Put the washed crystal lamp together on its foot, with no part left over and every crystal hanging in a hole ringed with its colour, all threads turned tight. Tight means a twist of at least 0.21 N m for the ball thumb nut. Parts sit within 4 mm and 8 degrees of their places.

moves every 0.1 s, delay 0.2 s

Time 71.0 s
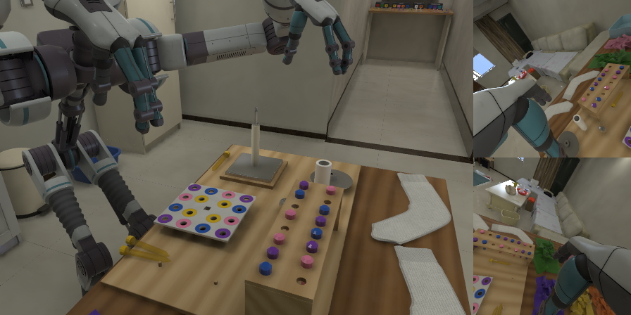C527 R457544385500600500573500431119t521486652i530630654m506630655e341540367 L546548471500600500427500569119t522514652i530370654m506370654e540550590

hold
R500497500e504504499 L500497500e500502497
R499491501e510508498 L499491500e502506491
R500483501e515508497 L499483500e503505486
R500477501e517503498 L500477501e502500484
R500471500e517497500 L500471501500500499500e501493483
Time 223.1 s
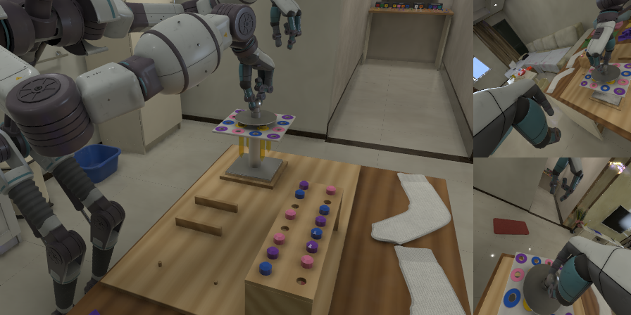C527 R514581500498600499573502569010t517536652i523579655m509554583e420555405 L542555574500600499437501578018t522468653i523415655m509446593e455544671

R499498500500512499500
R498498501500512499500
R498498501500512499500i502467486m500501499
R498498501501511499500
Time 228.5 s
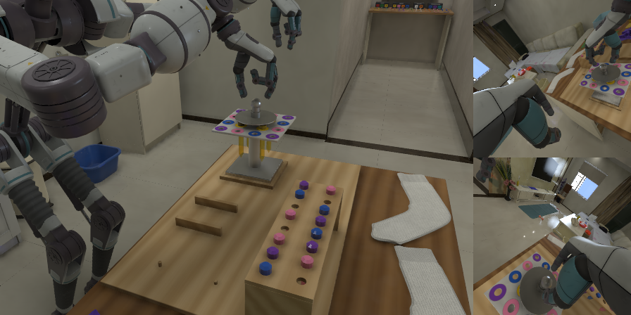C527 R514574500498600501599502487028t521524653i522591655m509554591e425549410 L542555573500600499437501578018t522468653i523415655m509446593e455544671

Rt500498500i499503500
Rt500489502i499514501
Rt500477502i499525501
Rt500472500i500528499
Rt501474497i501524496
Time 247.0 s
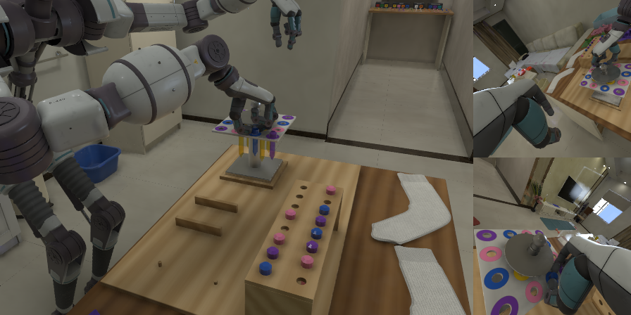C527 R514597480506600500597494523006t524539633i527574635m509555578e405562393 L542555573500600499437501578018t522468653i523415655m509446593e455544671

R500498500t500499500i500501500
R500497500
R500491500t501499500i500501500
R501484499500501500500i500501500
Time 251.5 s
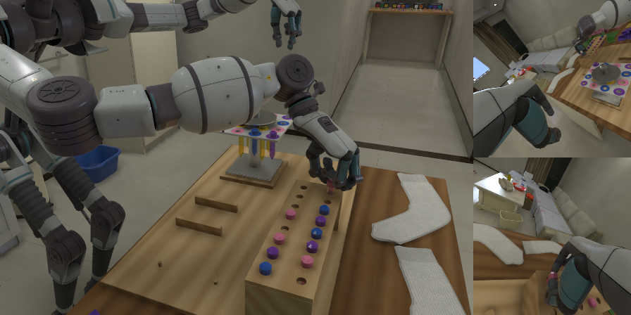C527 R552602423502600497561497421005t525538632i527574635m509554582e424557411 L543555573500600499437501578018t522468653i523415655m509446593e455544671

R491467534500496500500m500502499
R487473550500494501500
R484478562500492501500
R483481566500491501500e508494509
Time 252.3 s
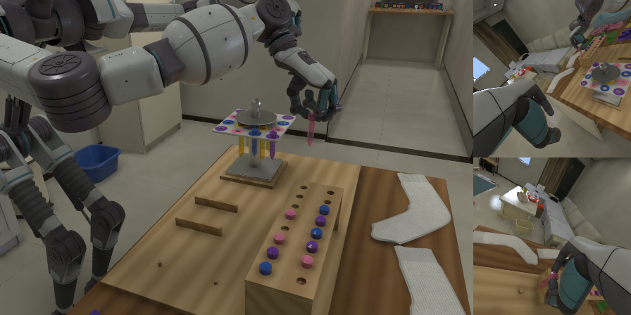C527 R543575458503600497573496432006t524538632i527574635m509556579e429546415 L542555573500600499437501578018t522468653i523415655m509446593e455544671

R482493568500491501500
R482494567500491500500e515498524
R482496567500491500500e516484524
R482499565501492501500e514481522
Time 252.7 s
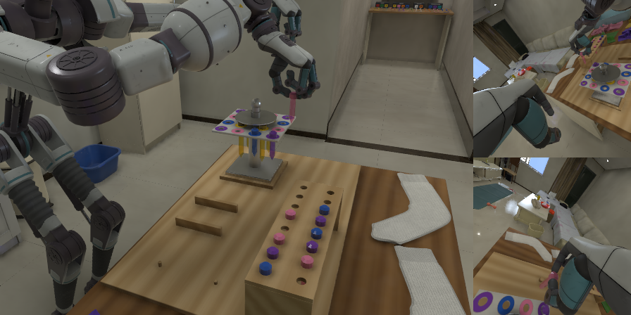C527 R535572485503600497581496441006t524538632i527574635m509556579e435546423 L542555573500600499437501578018t522468653i523415655m509446593e455544671

R484505557501494501500e513490523
R487512545501495501500
R493516526500497500500
R498517509
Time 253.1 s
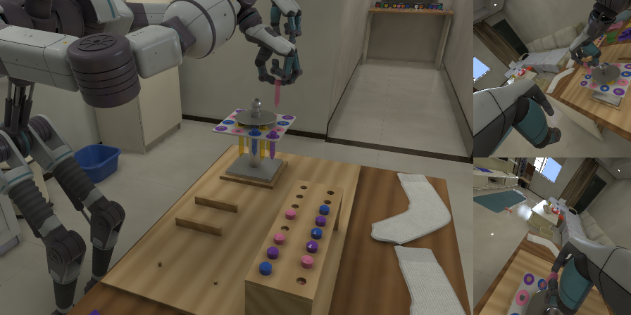C527 R529573509503600498586496450006t524538632i527574635m509556579e440542432 L542555573500600499437501578018t522468653i523415655m509446593e455544671

R500512501
R500505499
hold
hold
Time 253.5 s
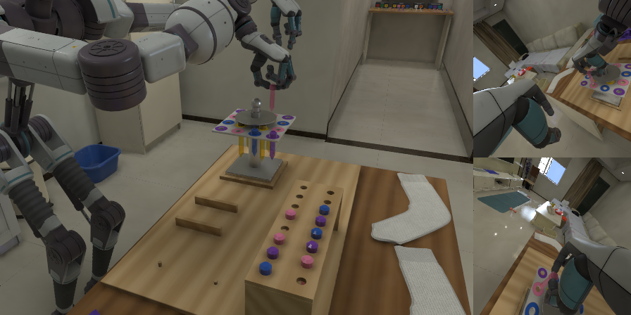C527 R528578514503600497587496451006t524538632i527574635m509556579e440545433 L543555573500600499437501578018t522468653i523415655m509446593e455544671

hold
R500504500500499499500
R499511500499499497500
R499522500e498509498
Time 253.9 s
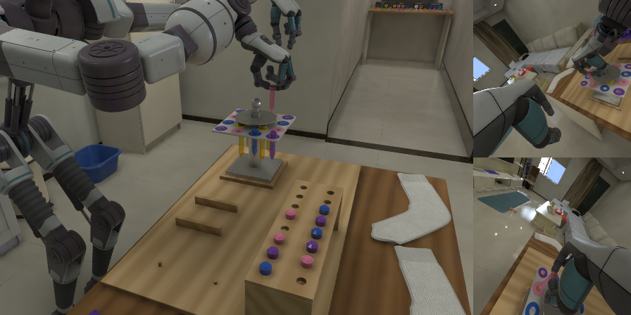C527 R528578514503600498587496451006t524538632i527574635m509556579e440545433 L542555573500600499437501578018t522468653i523415655m509446593e455544671

R499530501e498513499
R500534500e498516500
R500533500e497518500
R500525500e497513499
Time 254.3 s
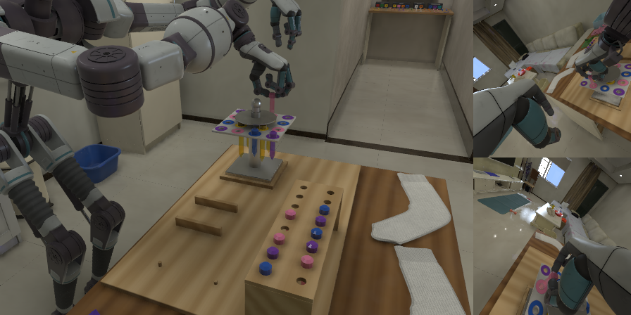C527 R527587514505600497588494452006t524538632i527574635m509556579e439551432 L542555573500600499437501578018t522468653i523415655m509446593e455544671

R500518500
R500509500t502506498m500500499
R500503500
hold
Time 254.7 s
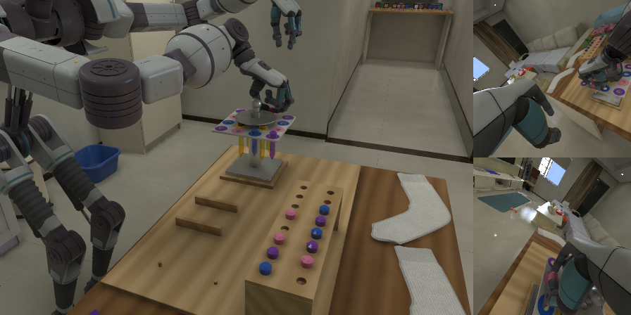C527 R528597514505600497588494452006t524538632i527574635m509556579e438555432 L542555573500600499437501578018t522468653i523415655m509446593e455544671

hold
hold
Rt500503499i500497498
R500499500t499500500i500499500
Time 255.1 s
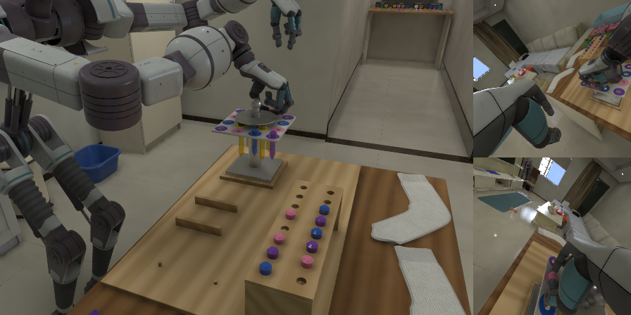C527 R528597514505600497588494452006t525538633i527574635m509556578e438555432 L542555573500600499437501578018t522468653i523415655m509446593e455544671

Rt500499500i500501500
R500497500
R500490500t501499500i500501500
R500480499i500501500
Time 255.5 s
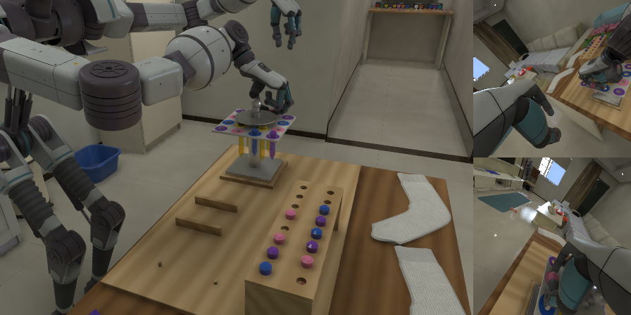C527 R528597514505600497588494452008t524537633i527575635m509556578e438555432 L542555573500600499437501578018t522468653i523415655m509446593e455544671

R501466492t500495500i499505500m500500501
R503456481t500493500i499509499m500499506e498475488
R507458462500499501500t499495500i499507500m500499507e491475476
R509467445t499499500m500500507e483480465
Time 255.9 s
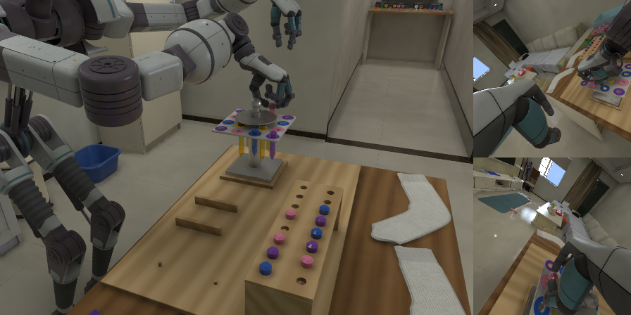C527 R528587512506600497588494452013t525534633i526579635m509556579e438549430 L543555573500600499437501578018t522468653i523415655m509446593e455544671

R510480434500498501500t499502500m500500508e477489460
R511487431m500500507e475493460
R512495431500498500500e474499463
R512499432501498500500m500500503e474502466
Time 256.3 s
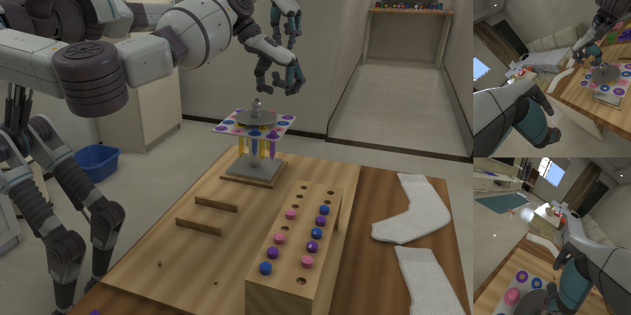C527 R531575494505600497588494454018t524531633i525584635m509555587e433543420 L542555573500600499437501578018t522468653i523415655m509446593e455544671

R512502432501498500500e473503468
R511506431500498501500e474504471
R510510431500498501500e476504474
R511511432500498500500e477505477
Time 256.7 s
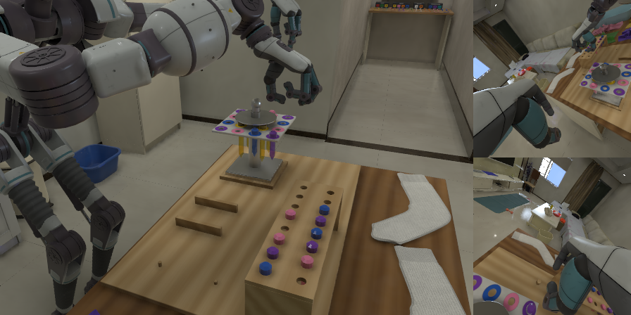C527 R535574466504600498590495456017t524532633i525584635m509555593e422543406 L542555573500600499437501578018t522468653i523415655m509446593e455544671

R511515433500498500500e478507480
R511518434500498500500e481509484
R510524435e483510486
R510529438500499500500e485512489
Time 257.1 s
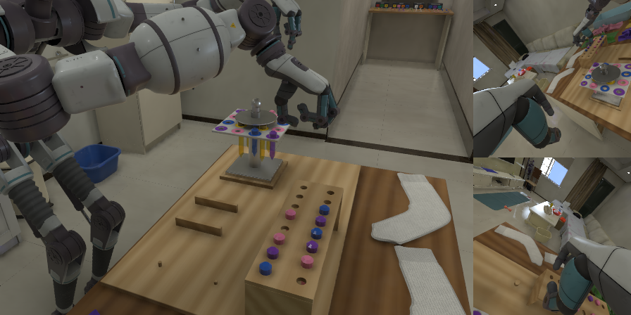C527 R540579436503600498591497459017t524532633i525584635m509555593e411546395 L542555573500600499437501578018t522468653i523415655m509446593e455544671

R509535442500498500500e488514492
R508541450e489516495
R505544466500499499500
R503542483
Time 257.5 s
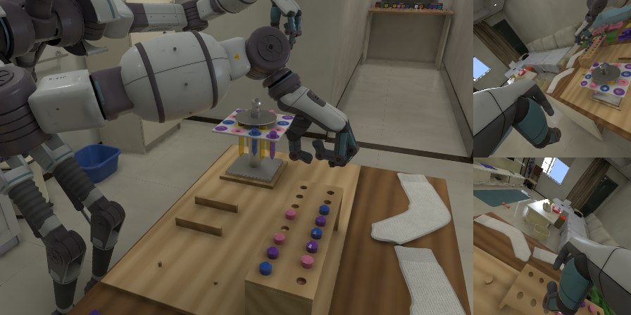C527 R543592411502600498592498462017t524532633i525584635m509555593e407551392 L542555573500600499437501578018t522468653i523415655m509446593e455544671

R501534496
R501523500
R500511501
R500504501500500500500
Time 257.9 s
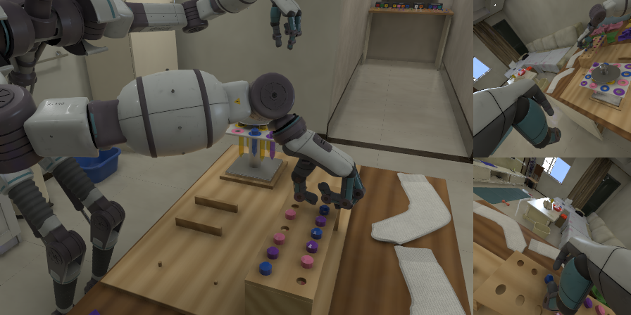C527 R544606404502600499593497462017t524532633i525584635m509555593e406557392 L542555573500600499437501578018t522468653i523415655m509446593e455544671

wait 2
R500500500
Rt500503500i500496500
Rt500504500i500495500
Ri500495500
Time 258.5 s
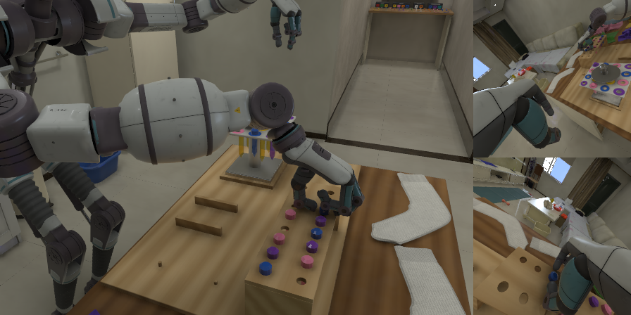C527 R544609404502600499593497462016t524532633i525584635m509555593e406559393 L542555573500600499437501578018t522468653i523415655m509446593e455544671

Rt500503500i501495500
Ri501495500
Rt500502500i501495500
Rt500502500i500495500
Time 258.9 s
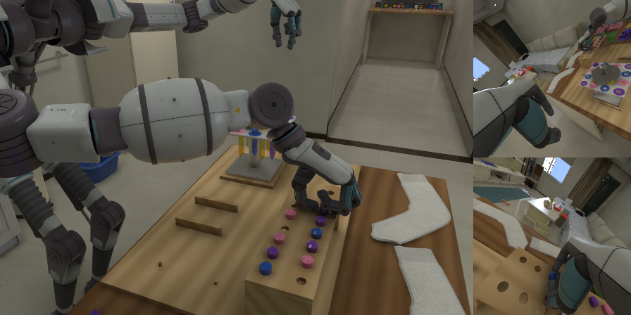C527 R544609404502600499593497462009t524537633i526578635m509555593e406559393 L542555573500600499437501578018t522468653i523415655m509446593e455544671

Rt500500499i500498499m500500499
Rt501503498i501497497m500500496
Rt501505497i501495496
R500495500m500500496
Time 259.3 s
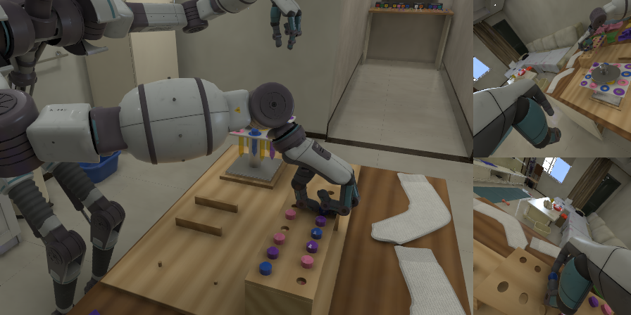C527 R544609404502600499593497462008t524537633i526575636m509555593e406559393 L542555573500600499437501578018t522468653i523415655m509446593e455544671

R500485500t501506498i501494498m500500496
R500469500t500506499m500500496e501484497
R500453500m500500496e502476496
R500447504500497500500i501494498m500500496e503475497
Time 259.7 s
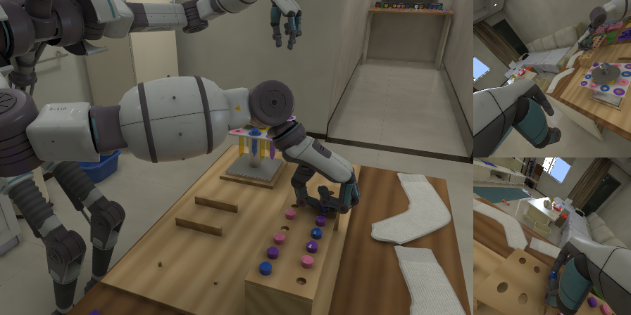C527 R544605404502600499593497462006t524538632i527574634m509555587e406556392 L543555573500600499437501578018t522468653i523415655m509446593e455544671

R499453513500493500500e502479498
R497464529500486500500t501506498m500500496
R495471547500478500500
R493477561500472501500
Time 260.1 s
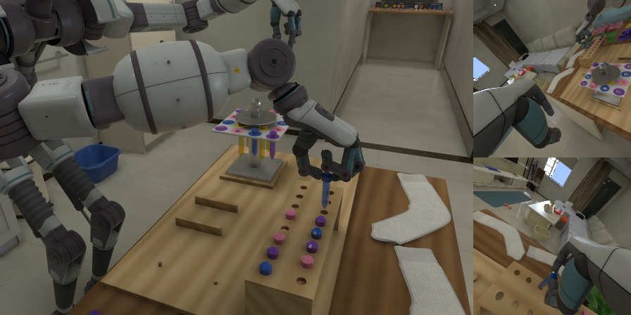C527 R544586408503600498595497468006t524538633i527574635m509555583e406547391 L542555573500600499437501578018t522468653i523415655m509446593e455544671

R493480566500469500500m500501498e509496506
R493484568501467500500e512497509
R493486566501467500500e515499512
R493488565501467501500e518501516
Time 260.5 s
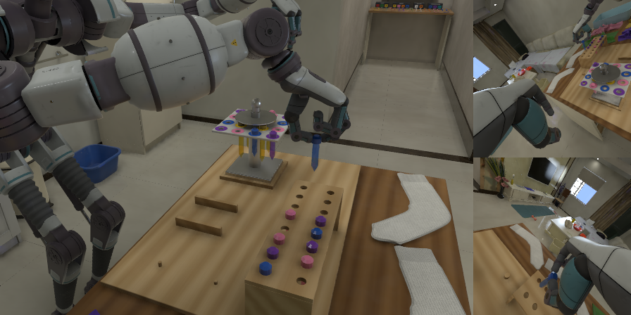C527 R542577431503600499600497506006t524538633i527574635m509555579e409546393 L542555573500600499437501578018t522468653i523415655m509446593e455544671

R493490565501467501500e521503520
R493492566501466501500e523504524
R493493567501466501500e527504529
R493496569501467501500e528505533
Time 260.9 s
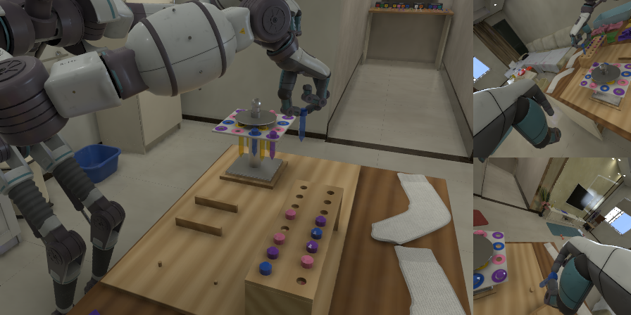C527 R539572457503600500587497550007t524538633i527574635m509556579e417546400 L542555573500600499437501578018t522468653i523415655m509446593e455544671

R493499571501468501500e529505537
R493503566501471501500e528504538
R494509557501476501500e524506535
R496515539500484500500
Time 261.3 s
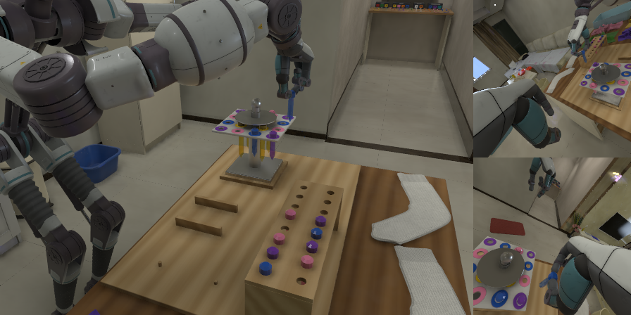C527 R536571485502600502556497583007t524538633i527574635m509556579e428548414 L542555573500600499437501578018t522468653i523415655m509446593e455544671

R498518519500492500500
R499515504501497500500
hold
hold
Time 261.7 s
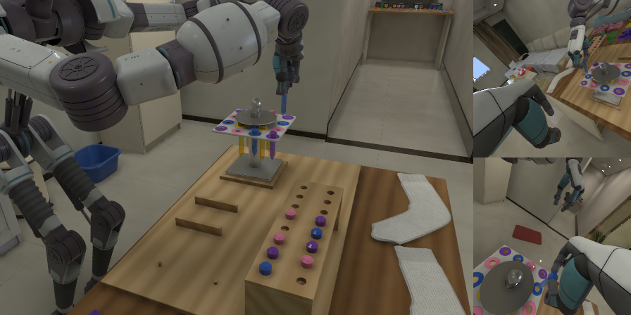C527 R535577499501600502539498592007t524538633i527574635m509556579e432552421 L543555573500600499437501578018t522468653i523415655m509446593e455544671

hold
R500500501
hold
hold
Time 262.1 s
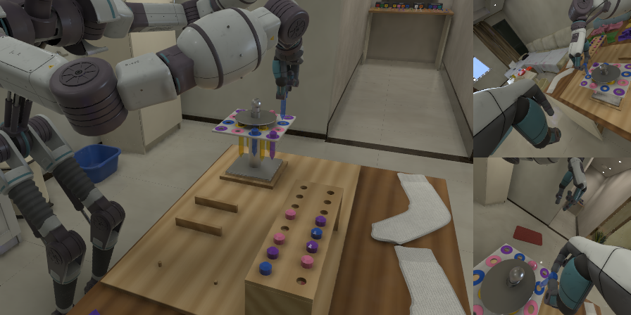C527 R535578498501600503538497592007t524538633i527574635m509556579e432552421 L542555573500600499437501578018t522468653i523415655m509446593e455544671

R501506500498500500500
R502513501
R502523502498500500500
R501530500
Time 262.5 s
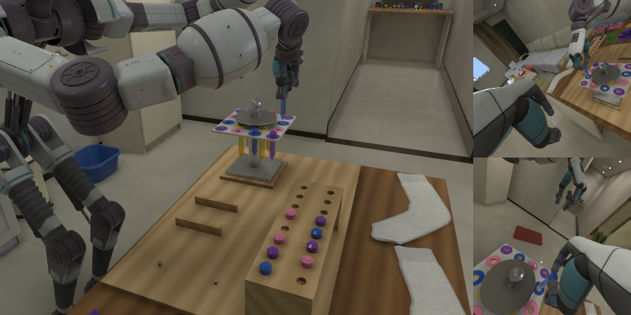C527 R535579498501600501538498592007t524538633i527574635m509556579e432553421 L542555573500600499437501578018t522468653i523415655m509446593e455544671

R500533500e496515499
R500531499
R500525500
R500517500
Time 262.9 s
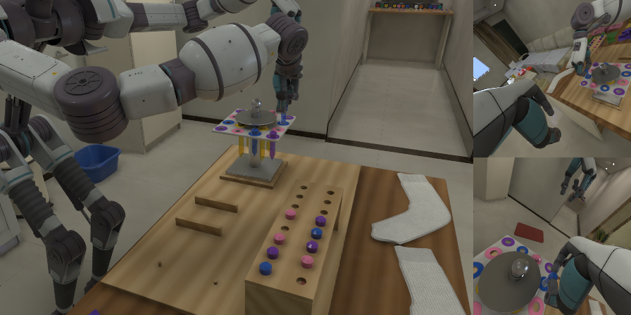C527 R535591499501600500538499592007t524538633i527574635m509556579e431558422 L543555573500600499437501578018t522468653i523415655m509446593e455544671

R500508500
R500503500
hold
hold
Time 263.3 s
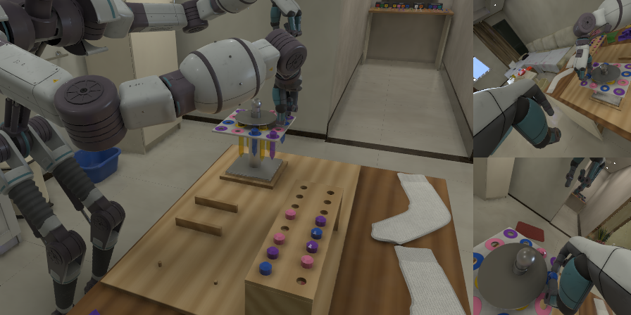C527 R535597499501600500538499592007t524538633i527574635m509556579e431561422 L542555573500600499437501578018t522468653i523415655m509446593e455544671

R500499500t501503499i500497499
Rt500500501i500499500
R500498500t500499500i500501500
R500497500
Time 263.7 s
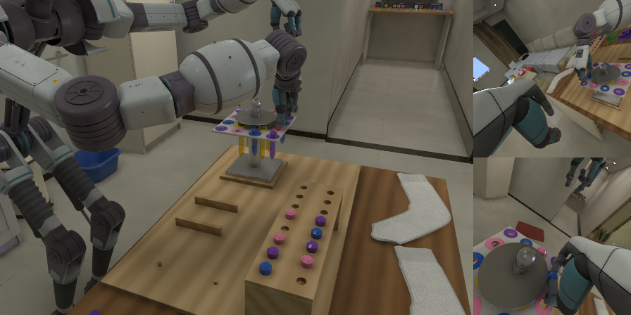C527 R535597499501600500538499592007t524537633i527574635m509556579e431561422 L542555573500600499437501578018t522468653i523415655m509446593e455544671

R500491500t500499499i500501499
R500484499i500501499
R499477492500502500500t500495500i499505500m500500501
R499476482500504500500t500493500i499509500m500499506
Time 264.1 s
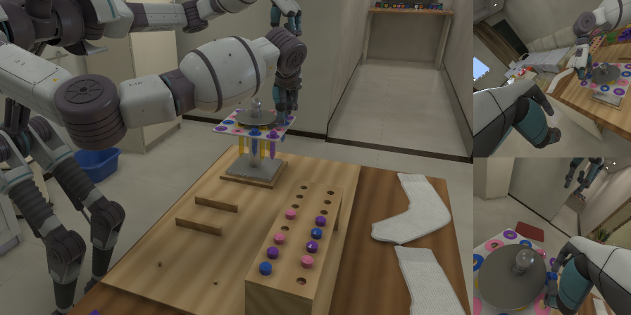C527 R535594498501600500538499592009t524536633i527576635m509556579e431560422 L542555573500600499437501578018t522468653i523415655m509446593e455544671

R497481463500507500500t500495500i499507500m500498509e487488476
R496489447501510500500t500499500m500498509e478493467
R495497434501514500500t500502500m500500507e472498462
R495502432501515500500m500501505e470502464
